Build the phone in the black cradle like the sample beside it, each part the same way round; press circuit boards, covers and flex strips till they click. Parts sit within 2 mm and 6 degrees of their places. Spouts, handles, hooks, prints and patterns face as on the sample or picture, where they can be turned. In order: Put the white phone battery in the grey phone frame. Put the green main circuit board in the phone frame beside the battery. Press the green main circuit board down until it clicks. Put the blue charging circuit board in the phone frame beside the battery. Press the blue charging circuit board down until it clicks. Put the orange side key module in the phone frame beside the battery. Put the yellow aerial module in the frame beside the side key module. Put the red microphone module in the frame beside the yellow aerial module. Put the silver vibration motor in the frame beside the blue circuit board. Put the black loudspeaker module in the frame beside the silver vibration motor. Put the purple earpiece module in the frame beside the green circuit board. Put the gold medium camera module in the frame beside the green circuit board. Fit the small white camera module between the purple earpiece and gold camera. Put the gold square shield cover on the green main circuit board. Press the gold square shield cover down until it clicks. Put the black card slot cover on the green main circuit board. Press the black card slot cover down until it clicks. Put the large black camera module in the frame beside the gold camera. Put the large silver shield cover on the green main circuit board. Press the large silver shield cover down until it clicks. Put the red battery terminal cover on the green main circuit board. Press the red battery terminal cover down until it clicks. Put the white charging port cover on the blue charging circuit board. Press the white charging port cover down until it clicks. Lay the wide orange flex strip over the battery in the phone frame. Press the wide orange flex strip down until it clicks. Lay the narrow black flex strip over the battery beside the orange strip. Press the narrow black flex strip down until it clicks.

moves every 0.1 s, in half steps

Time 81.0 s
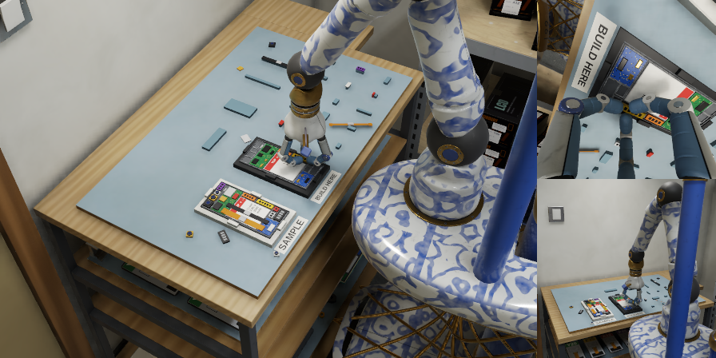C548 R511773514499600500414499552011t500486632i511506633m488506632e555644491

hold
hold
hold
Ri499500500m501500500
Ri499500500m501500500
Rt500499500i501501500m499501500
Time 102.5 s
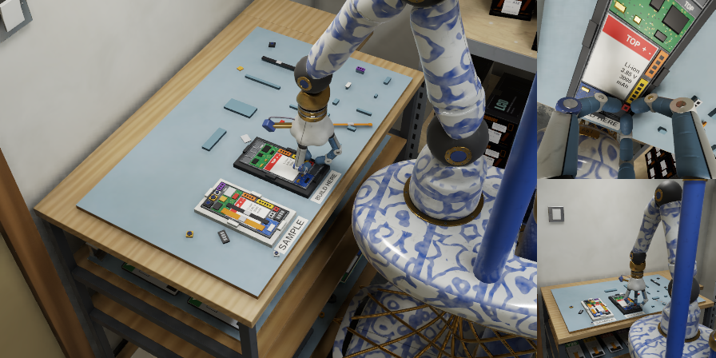C548 R515773512500600501552499585019t500482633i515509632m485509632e555644486

Rt500493500
hold
hold
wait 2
R500496500
R502490501
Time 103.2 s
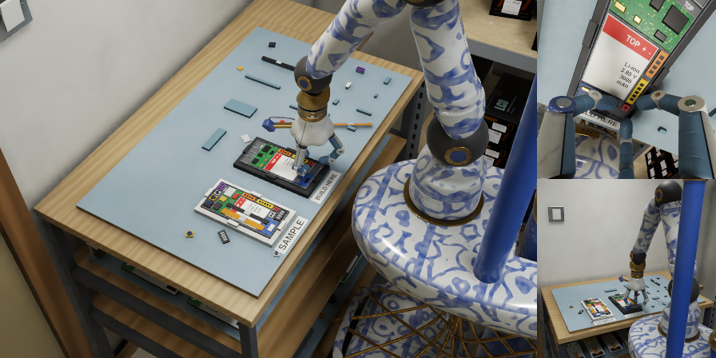C548 R515773512500600501553499585031t500476633i521512633m479512633e556644486

R502484504
R501482508
R499486527
R503494554
R506500579
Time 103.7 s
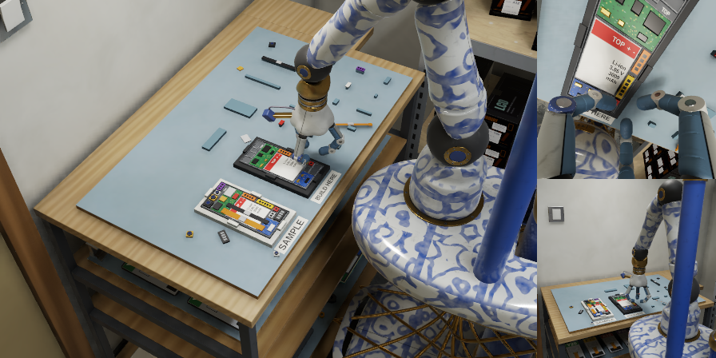C548 R515770517500600501553499585032t500476633i521512633m479512633e557643487

R505500596
R504504593
R504508575
R502512545
R501512521
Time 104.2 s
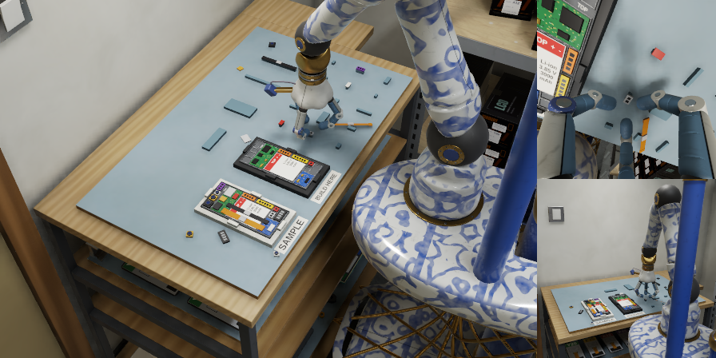C548 R517771537500600501552500585032t500476633i521512633m479512633e551647496

R501508506
hold
R500502500500500500500
R500500500
hold
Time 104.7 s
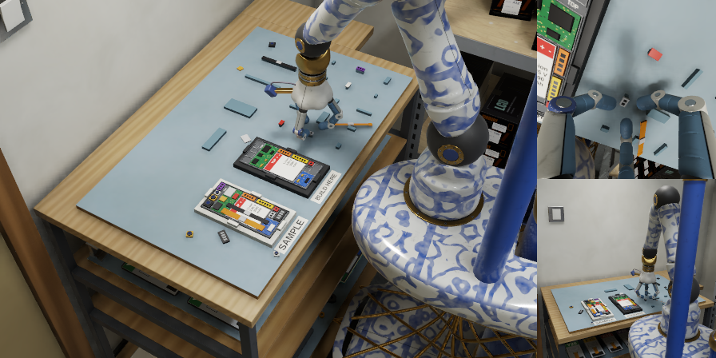C548 R517772538500600501553499585032t500476633i521512633m479512633e550647497

R500500500t500506500i495497500m505497500
R500504500t500512500i490495500m510495500
R500510500t500501499i499499499m501499499
R500512500t500500499i499499499m501499499e496504512
R500512500t500502500i496498500m504498500
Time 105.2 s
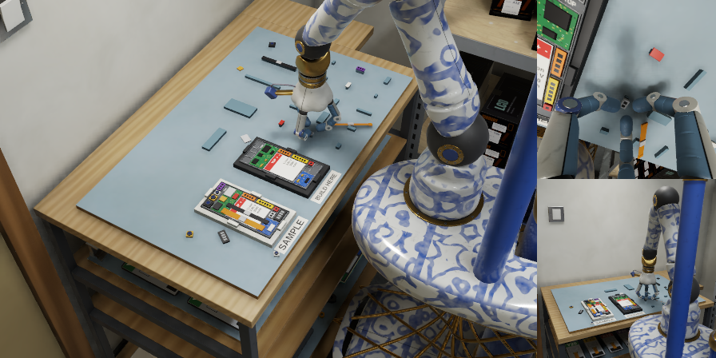C548 R517774538500600501553499585021t500482632i516509632m484509632e549648498

R500510500t500503501i496498501m504498501
Rt500504500i496498500m504498500
R500502500t500501499i499499499m501499499
Rt500501499i499499499m501499499
Ri499500500m501500500
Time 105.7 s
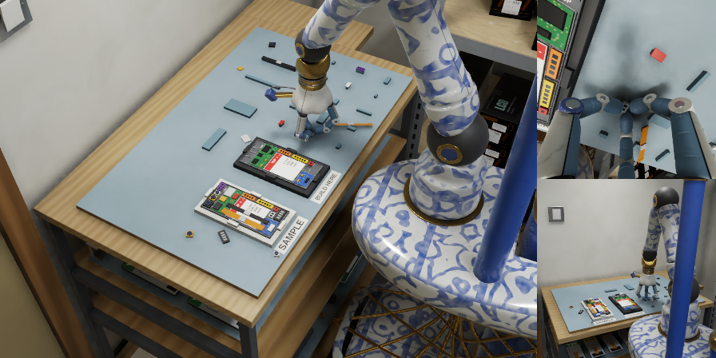C548 R517776538500600501553499585011t500486632i511507632m489507632e548648499

Ri499500500m501500500
hold
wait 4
R500492500t500501500i499499499m501499499
R500482500
R500476497500496500500i498499499
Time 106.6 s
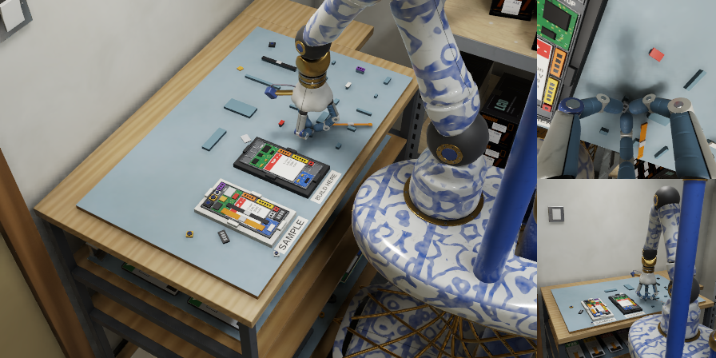C548 R517773538500600501552499585010t500486632i511506632m489506632e549648498

R499474492500490500500m502499499
R497480482500472500500
R495486468498454499500
R494494457498434499500
R493498448500422500500
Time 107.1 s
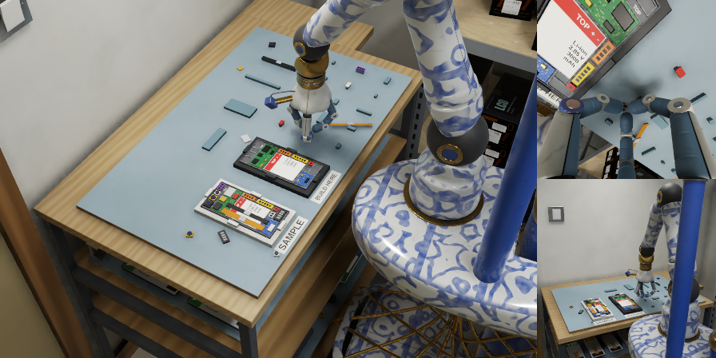C548 R515770531500600501516499599010t500486632i511506632m489506632e554645494

R493500445500418500500
R492500442500416500500
R491500444500416500500
R491500444500416500500
R493500445498420499500
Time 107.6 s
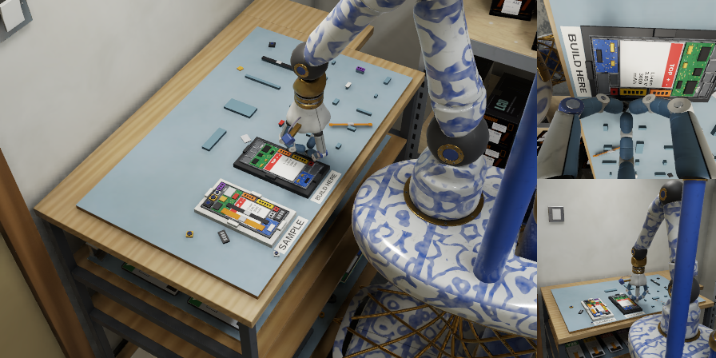C548 R513770516500600501443499582010t500486632i511506632m489506632e558643491

R493500448498424499500
R494502459498440499500
R497504472497456500500
R497506487499476502500
R498506496
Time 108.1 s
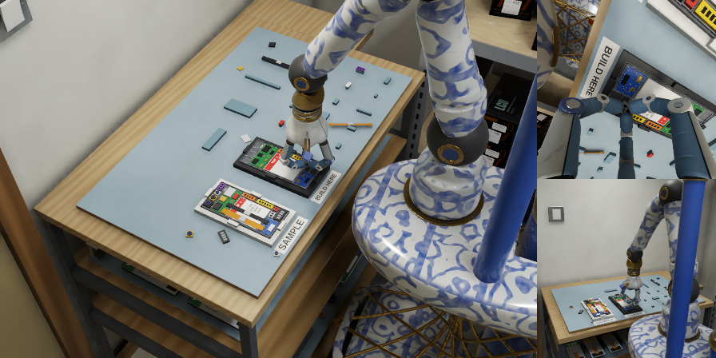C548 R512771508499600500415499552010t500486632i511506632m489506632e559643489

hold
R500502500
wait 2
R500502500
R500504500
R500506500
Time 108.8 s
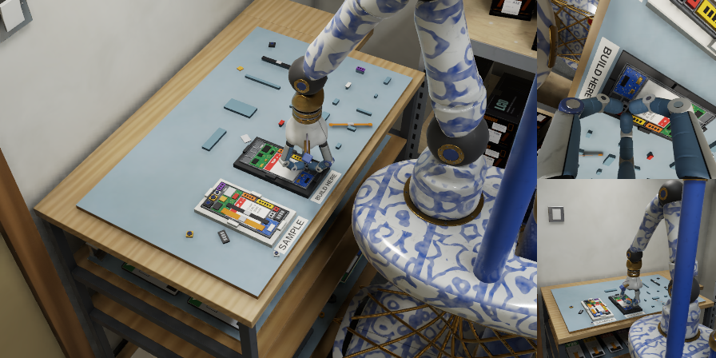C548 R512772508499600500415499553010t500486632i511506632m489506632e558643489

R500508500
R501508498
hold
R500502500
hold
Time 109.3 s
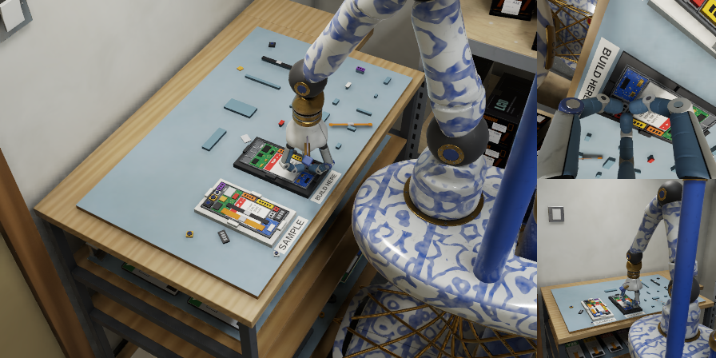C548 R512773508499600500415499553010t500486632i511506632m489506632e556644490

hold
hold
Ri499499500m501500500
Ri499500500
Rt500499500i501500500m499500500
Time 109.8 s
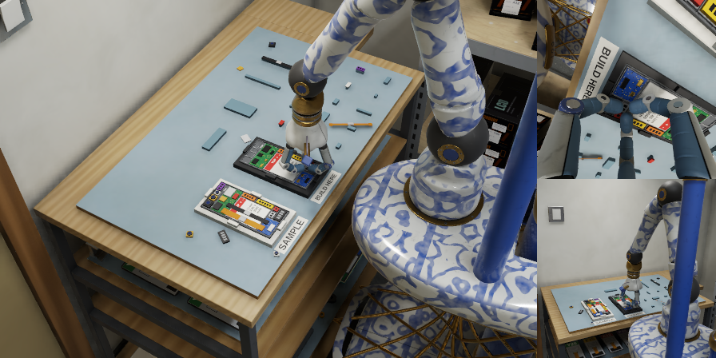C548 R512773508499600500415499553010t500486632i511506632m489506632e556644490

Rt500498500i501501500m499501500
Rt500497500i502501500m498501500
Rt500499500i502501500m498501500
R500498500i502501500m498501500
R500490500
R500482500
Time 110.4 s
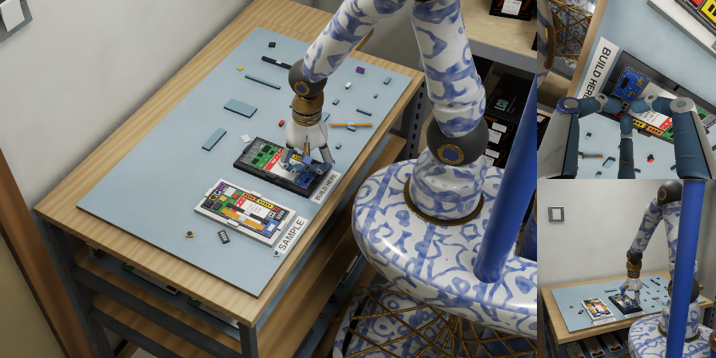C548 R512772508499600500415499553015t500484632i513508632m487508632e557644490

R500478500
R500480500
R500488500
hold
hold
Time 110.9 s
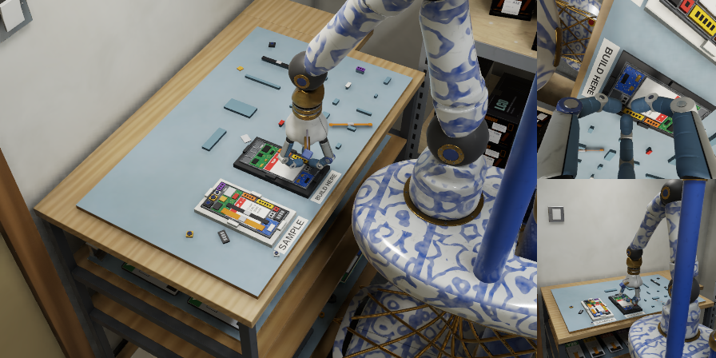C548 R512769508499600500415499553016t500484632i514508632m486508632e560642488

hold
R500494500t500494500i505503500m495503500
R500490500t500489500i510506500m490506500
R497488497500502500500t500485501i514508501m486508501
R489490491500506500500t500485506i515509508m485509508
R473494476499516502500t500483513i516509514m484509514
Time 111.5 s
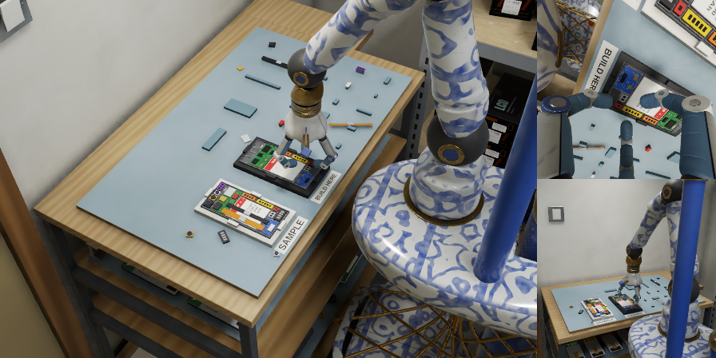C548 R511766507499600500416499554047t500469635i527516635m473516635e561642487

R456498459497528503500t500488512
R439500445497540503500
R428500434496548505500
R423500430495550506500
R421498429495550506500
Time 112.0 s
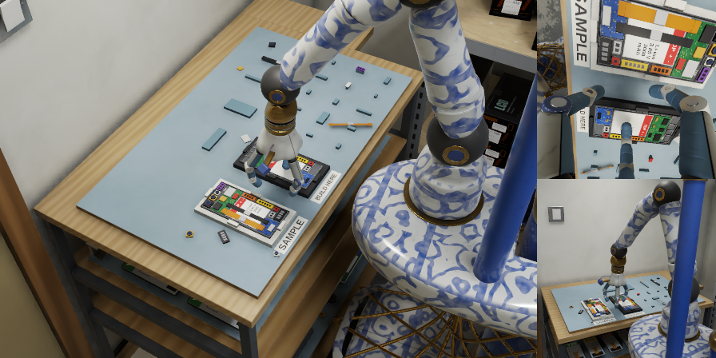C548 R495766493496600499441499580072t500457647i538522647m462522646e553644485

R421498429493550505500t500499500
R421500429493552505500
R421500429492552507500
R421500429492550507500
R423500433492550507500
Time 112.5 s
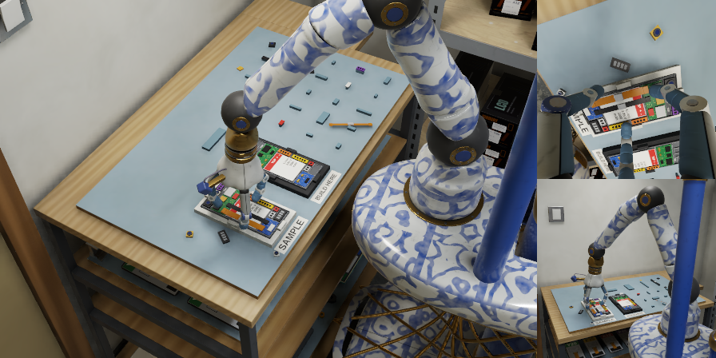C548 R475766474491600497482502598072t500456647i538522647m462522646e541649478

R428502437492546504500
R442508448493538502500
R459514465495526503500
R478514482497514503500
R492512494
